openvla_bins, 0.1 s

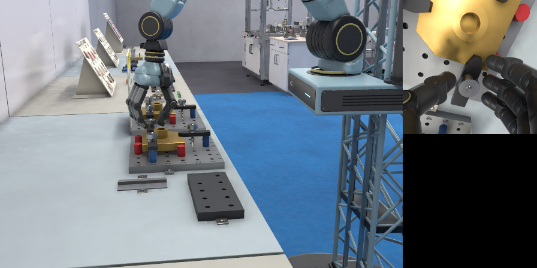R -151 -45 1423, -7 97 23, -90 3 -43, 36, tips 0 -31 176, 30 29 178, 0 28 178, -30 29 178. Base. Camera 427, -1 -96 -27

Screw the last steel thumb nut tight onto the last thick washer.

128 128 128 128 128 128 45 128 130 128 128 126 128 128 127 128 128 126 128 128 128 128
